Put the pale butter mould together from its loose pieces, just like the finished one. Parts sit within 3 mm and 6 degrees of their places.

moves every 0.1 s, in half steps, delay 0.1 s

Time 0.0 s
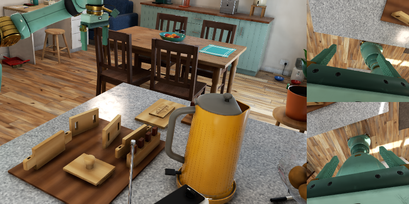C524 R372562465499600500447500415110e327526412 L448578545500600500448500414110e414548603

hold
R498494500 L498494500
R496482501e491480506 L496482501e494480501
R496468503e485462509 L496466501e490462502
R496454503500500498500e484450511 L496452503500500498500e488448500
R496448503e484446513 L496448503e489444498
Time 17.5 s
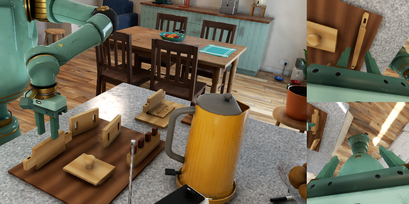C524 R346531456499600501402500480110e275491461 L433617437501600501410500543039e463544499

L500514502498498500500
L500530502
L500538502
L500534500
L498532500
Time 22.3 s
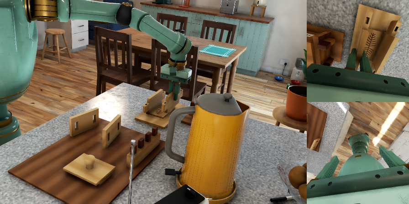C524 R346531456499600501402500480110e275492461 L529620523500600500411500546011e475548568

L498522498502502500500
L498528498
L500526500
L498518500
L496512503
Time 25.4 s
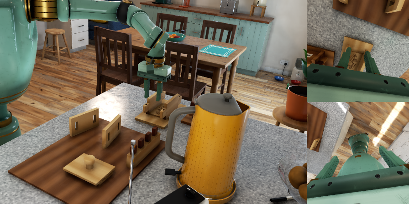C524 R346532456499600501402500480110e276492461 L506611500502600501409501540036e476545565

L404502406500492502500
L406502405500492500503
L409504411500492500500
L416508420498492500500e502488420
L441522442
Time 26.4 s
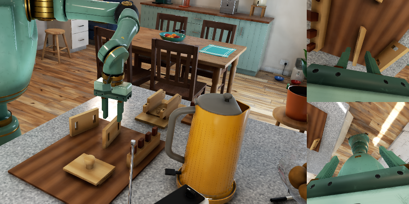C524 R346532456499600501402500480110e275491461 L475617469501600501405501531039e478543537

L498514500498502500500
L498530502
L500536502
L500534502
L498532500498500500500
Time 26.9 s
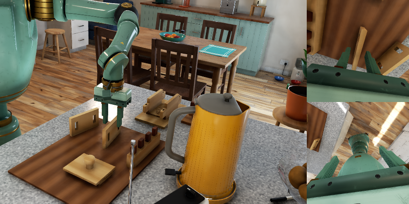C524 R346531456499600501402500480110e275491461 L475623469501600501405501532039e478544537

L498528500
L500516500
hold
hold
L498498502500500500461
hold
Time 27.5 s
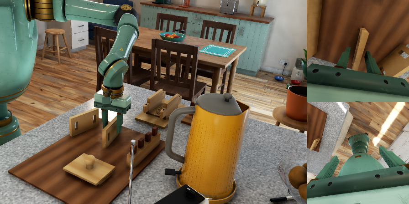C524 R346531456499600501402500480110e275491461 L475628469501600500405501532039e478546535

hold
hold
hold
hold
L500476500
L500450500
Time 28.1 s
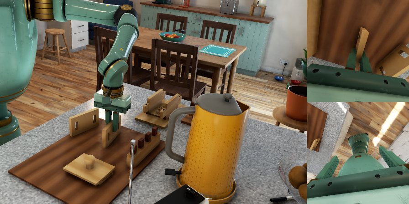C524 R346531456499600501402500480110e275491461 L475627469501600500405501532011e478546536

L500424500
L501412504
L509408515502494500500
L520416531502486500500
L541446558500472500500
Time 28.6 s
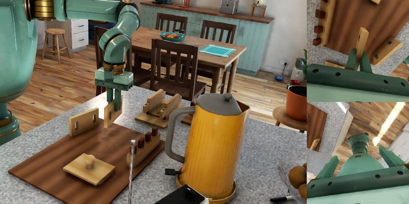C524 R346532456499600501402500480110e275491461 L476607471501600500404501529011e478542541

L560474585500460500500
L569492599500452500500e492520591
Re500506502 L571498603502450500500e485528588
L569500601502452500500
L569500601500452500500
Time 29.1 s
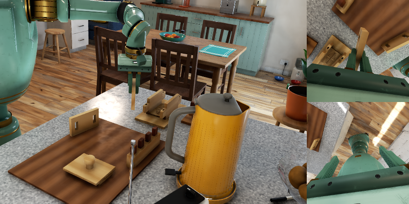C524 R346531456500600501402500480110e276492461 L492602494501600500400501491011e477545562

L569502603502452500500
L571500601502452500500e476514557
L571500601502452500500e477514551
L569500599500452498500e479510542
L571500601502452498500e482508534
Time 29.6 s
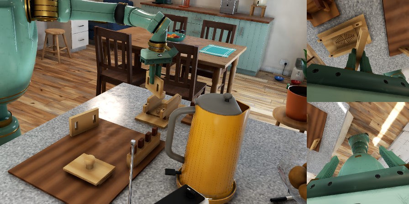C524 R346532456499600501402500480110e275492461 L511602521500600500414500450011e471549579

L571498599500452498500e486504525
L569498599500452498500e493502516
L568504597502452500500e493506507
L560522585502460500500
L549544566502468498500
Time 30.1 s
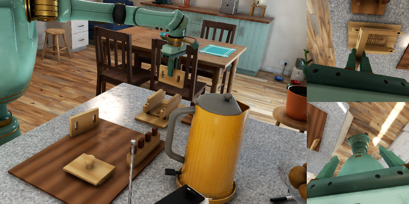C524 R346531456500600501402500480110e275492461 L528603547500600501443500418011e467551585

L527564538501482496500
L511572516500492498500
L502560502
L502544498e499516494
L500522498
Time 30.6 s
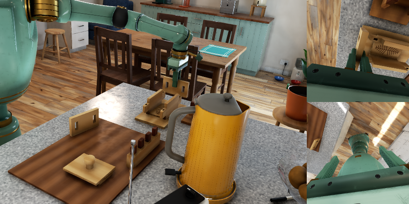C524 R346531456499600501402500480110e275492461 L533619554500600501454501411011e468553583

L500508500
hold
hold
hold
hold
L495510495500500500508
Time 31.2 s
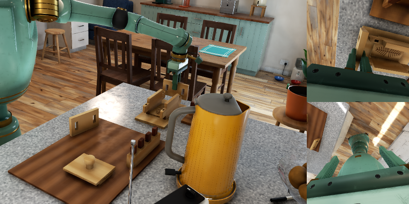C524 R346531456499600501402500480110e276492461 L533621554500600501453501412011e468555582

L492522489500498500500
L492524489
L494520491
L495514493
L495510495500500500508
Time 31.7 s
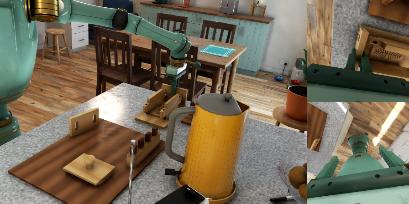C524 R346531456499600501402500480110e276492461 L532626552500600501454501411012e468556582

L497504494
L497500492
L495500493
L494500491
L492500491
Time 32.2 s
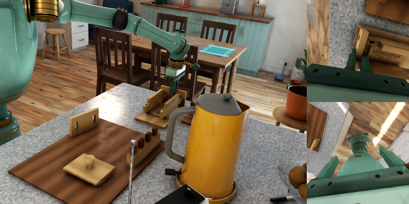C524 R346531456499600501402500480110e276492461 L531627550500600501454501411012e468556581

L492500489
L492500487
L491500483
L491500483
L491502483
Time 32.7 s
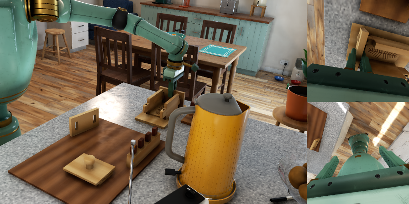C524 R346531456499600501402500480110e276492461 L529627546501600501454501411012e469555581

L491502485500500502500e501504496
L491502485e501504496
L494502487e501504496
L494502491
hold
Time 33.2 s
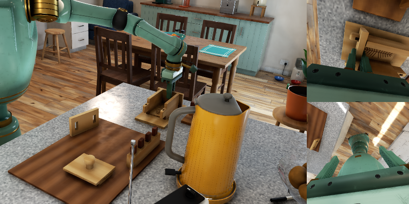C524 R346531456499600501402500480110e276492461 L527627543500600502454501411012e469556581

hold
hold
L500498500500500500500
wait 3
L500500498500500500518
hold
hold
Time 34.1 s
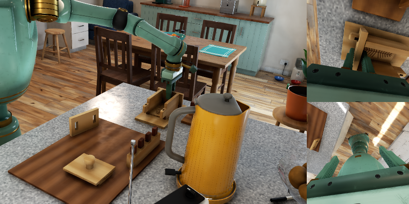C524 R346531456499600501402500480110e275492461 L527627542500600502454502411030e469555580

hold
L498498502
hold
hold
hold
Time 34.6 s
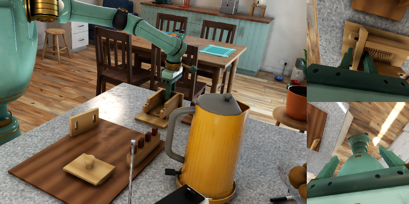C524 R346531456499600501402500480110e276492461 L527627542500600502454502411030e469555581

hold
hold
hold
L500474498498500500500
L497448496498502500500
L484426491498510500500
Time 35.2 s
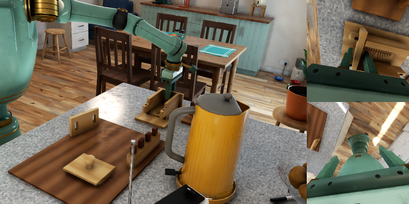C524 R346531456499600501402500480110e276492461 L527625542500600502454501411030e469555581

L465422478500520500503e493490518
L439446454500540500500e493496516
L413478434500556502500e494500511
L399496425500566502500e497502505
L397500423500568502500e502500498
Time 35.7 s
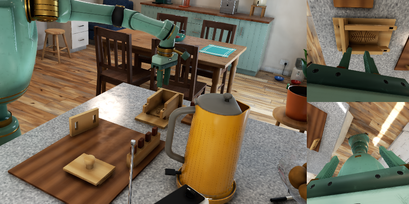C524 R346531456499600501402500480110e276492461 L515611533501600501432501427033e466553586

L394500420500570502500e508502486
L394502422500568502503e515500473
L394500420498570502500e520494464
L394502422500570502500e525486457
L396500421500568502500e528484444
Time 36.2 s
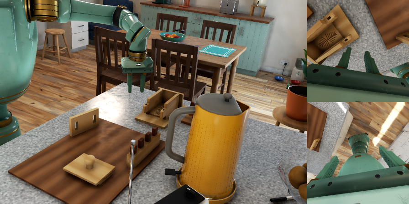C524 R346532456499600501402500480110e276492461 L489611512501600501402501480036e469553581

L394500422500568502503
L394500422498570502500
L397502423498568502500
L404504430498562502500
L416508440500554500500
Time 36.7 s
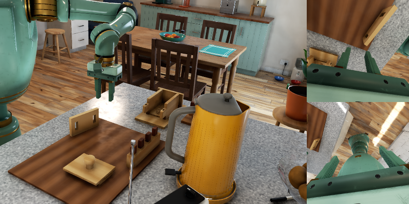C524 R346531456499600501402500480110e276492461 L463611491501600500408501540039e477546561

L442520460498538500500
L465530476498522502500
L486524490498510502500
hold
hold
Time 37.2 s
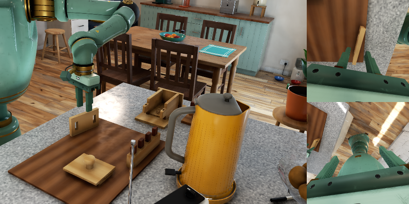C524 R346531456499600501402500480110e276492461 L450616481501600500424501565039e478542545

hold
L498514500500498500500
L500530500502498500500
L500538500
L498536500
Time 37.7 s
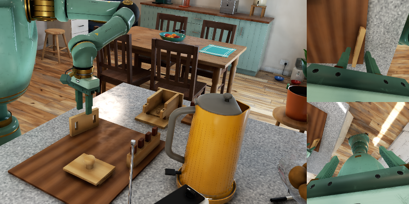C524 R346531456499600501402500480110e275492461 L450619481501600500424501565039e478543543

L498534500
L500528500
L500518502
hold
hold
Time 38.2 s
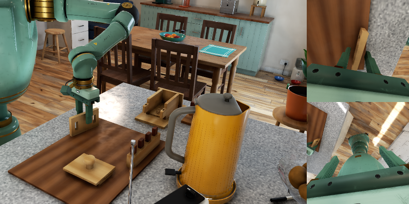C524 R346531456499600501402500480110e275492461 L450628481501600500424500565039e478544541

L498498500500500500461
hold
hold
hold
hold
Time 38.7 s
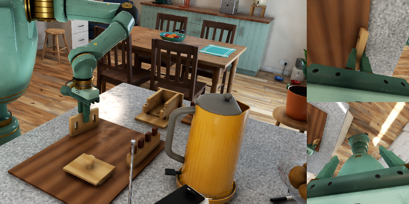C524 R346531456499600501402500480110e275492461 L449628481501600500424500565011e478544541

hold
L500476500
L500450500
L500426502
L502414502500498500500
L511410506500490500500
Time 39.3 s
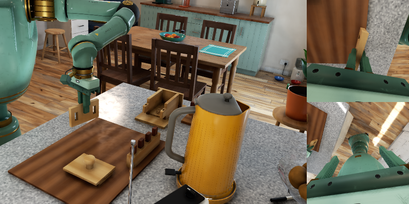C524 R346531456499600501402500480110e276492461 L450616481501600500424501565011e478543544

L526418510502476500500
L552446519502452500500
L578474527500430500500
L593494532500418500500
L595500534500416500500
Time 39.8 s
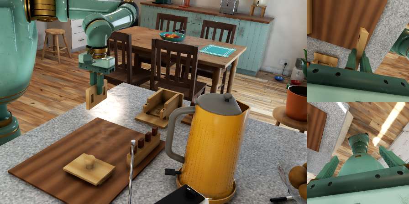C524 R346531456500600501402500480110e275492461 L462602486500600500405500530011e478543555

L595500534502414500500
L594500534502414500500e490514534
L594500534500414498500e492514526
L594500534500414498500e494510521
L594500534500414498500e496504513
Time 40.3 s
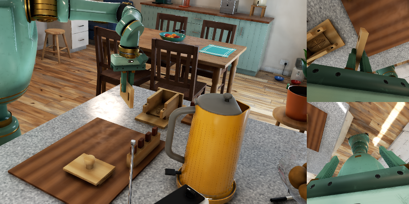C524 R346531456500600501402500480110e275492461 L487602495499600500411500454011e476547565

L589506531502420498500e499502504
L574528525502434500500
L554550519500452500500
L530568511500472498500
L511572504
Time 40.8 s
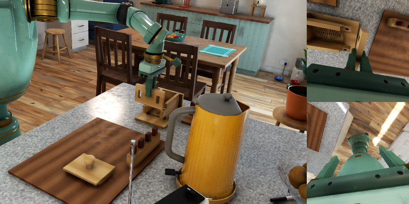C524 R346531456499600501402500480110e275492461 L506610502499600501452500412011e475547566

L500562500500498498500
L498544498
L500522498
L500508500
L498500500
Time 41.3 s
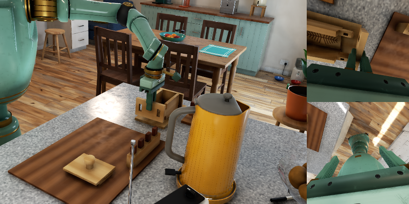C524 R346531456499600501402500480110e276492461 L507622502500600501454500411011e476547564

hold
hold
hold
L503508506500502500508
L506518511
L506522511
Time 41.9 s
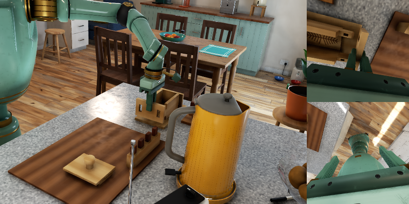C524 R346531456499600501402500480110e276492461 L507623503500600501453501411012e476547564

L506518509
L503514508
L501510506
L501506508500500500508
L504504509
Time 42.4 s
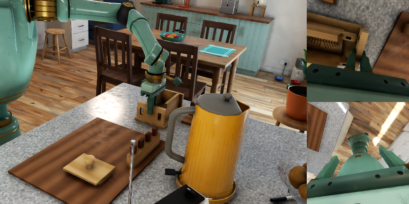C524 R346531456500600501402500480110e275492461 L508627504500600500453500412012e476547564

L504504513502500500500
L506504513
L507504515
L507504517
L509504519
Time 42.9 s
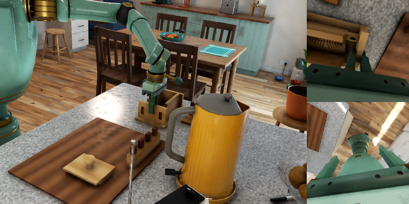C524 R345531456500600501402500480110e276492461 L509627507500600501453500412012e476547565

L510504521e494508513
L510502523
L510502521
L509502519
L507502517
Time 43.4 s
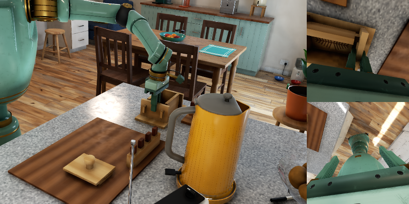C524 R346531456499600501402500480110e276492461 L511627511500600501453500412012e475549568

L507502515
L506502513
hold
hold
L500500500500500500500
hold
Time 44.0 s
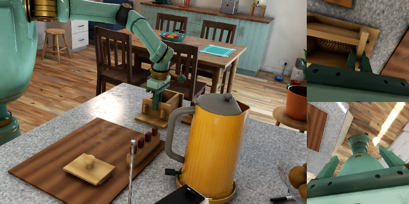C524 R346531456499600501402500480110e275492461 L513627514500600501453500412012e474549570

hold
hold
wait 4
L500498500500500500518
L500500500
hold
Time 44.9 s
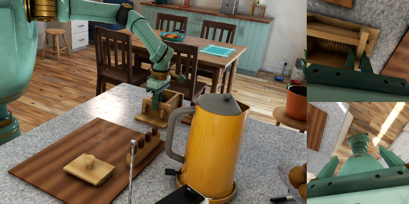C524 R346531456499600501402500480110e276492461 L513627514499600500453500412029e474549570

hold
L498494500
L500476502502500500500
L501452504
L499430494500508500500
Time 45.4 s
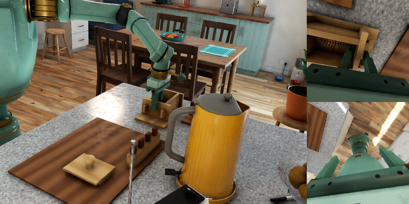C524 R346531456499600501402500480110e276492461 L513625514500600501453501412030e474549570

L498422480500520500500
L497442450500546500500
L496470423500570500503
L494490410502582500500
L493498408502584500500
